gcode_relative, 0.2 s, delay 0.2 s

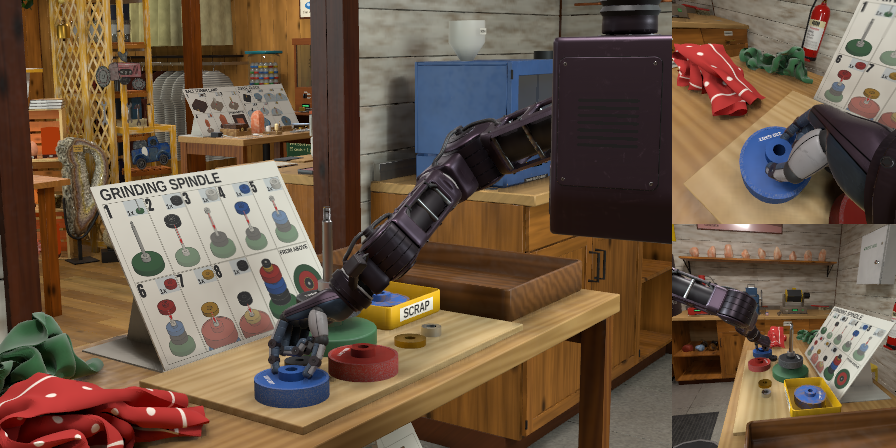R 455 96 909, -5 50 -87, 100 9 0, 22, tips 13 15 104, 13 63 105, 5 37 62, -8 34 56, -18 33 50. Base. Camera -282 1151 1325, 53 -83 -17, -85 -53 -2

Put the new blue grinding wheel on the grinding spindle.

G91 G1 X0.0 Y0.0 Z0.0 A0.0 B0.0 C0.0 S1.2
M100 (thumb) 0.3 8.4 -6.1
M100 (index) 1.3 -7.8 -6.2
M100 (middle) 0.0 0.1 -1.7
M100 (ring) 0.0 0.0 -1.3
M100 (little) -0.4 0.0 -1.4
